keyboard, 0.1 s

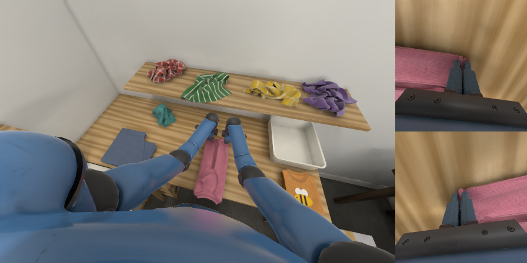R 202 806 477, 1 100 5, -25 6 -97, 8. L 86 806 505, 2 100 5, 25 -5 97, 7. Base. Camera 1610, 0 82 57, 100 0 0

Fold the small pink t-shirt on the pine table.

R> a1 r10 s4 i3 l1 x1 L> a1 r10 s4 i3 l1 x2
